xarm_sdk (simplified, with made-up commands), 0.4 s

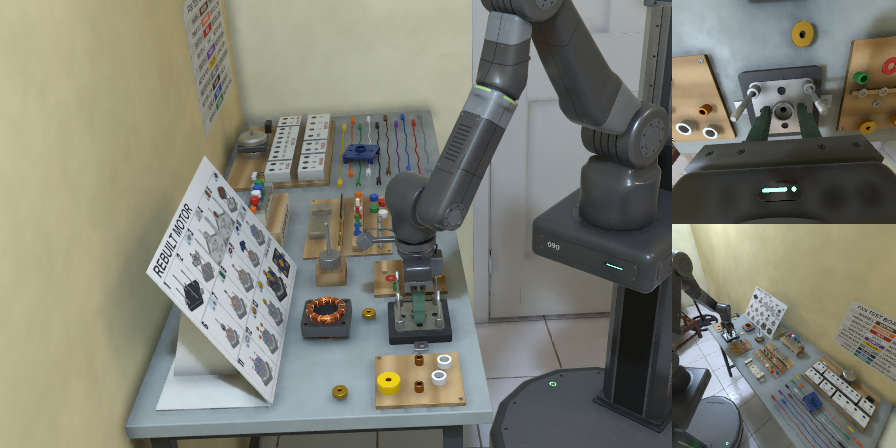R 512 -135 34, 0 0 -100, -72 -69 0, 37. Base. Camera 1355 616 826, -58 -66 -47, -71 70 -9
arm.set_servo_cartesian([512.4, -135.0, 33.9, 179.9, 0.0, -46.2])
arm.set_gripper_position(289)
base.move(0.0, 0.0, 0.0)

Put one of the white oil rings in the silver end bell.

arm.set_servo_cartesian([512.3, -135.2, 74.4, 179.9, -0.1, -46.2])
base.move(-0.2, 0.0, 0.0)
